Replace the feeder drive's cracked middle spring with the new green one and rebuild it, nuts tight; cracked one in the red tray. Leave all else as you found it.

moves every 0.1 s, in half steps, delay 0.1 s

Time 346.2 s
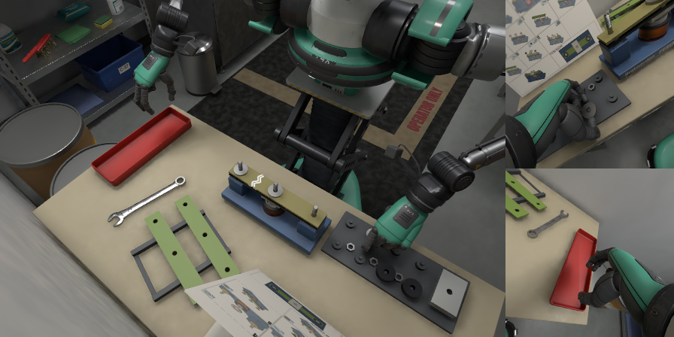C553 R431646419500600500425500434054t514512624i524582625m506582626r490540566l479539560e455596521 L564670330488599511568500573022t517479606i517428608m506456567r490460559l478460553e663601374

L485426496500492500500m500500506r500500504l500500504
L469414490500484500500m500501505l500501504
L452410487502476499500r500500502l500501504
L442412490502472499500r500500502l501501503
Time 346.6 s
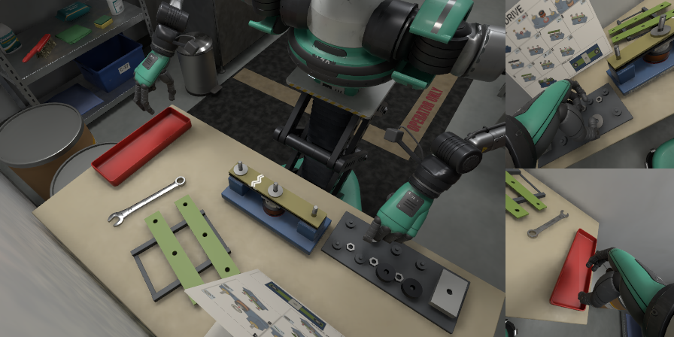C553 R431646419500600500425500434054t514512624i524582625m506582626r490540566l479539560e455596521 L560655328487599510562500579022t516479606i517428608m506456573r490460563l478461557e663601373

L437414499500470500500m500500501r500500502
L434416511500470500500r500500502
L427436528500470500500
L417464544500470500500e396468407
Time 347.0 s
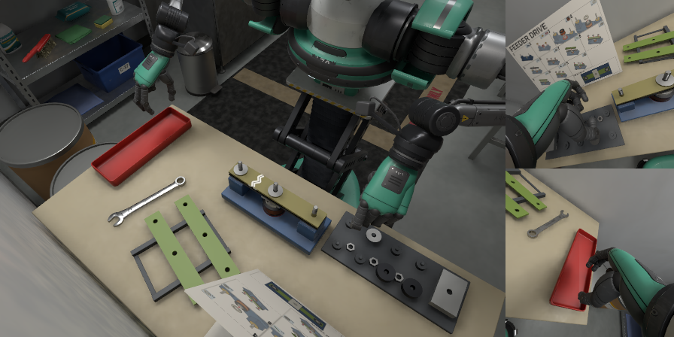C553 R431646419499600500425500434054t514512624i524582625m506582626r490540566l479539560e455596521 L545636330485599507541500591022t516479606i517428608m506456574r490460566l479461560e648597353

L411486555499468498500e375462409
L412494562499468498500e360460420
L410500558500468500500
L402500546500468500500
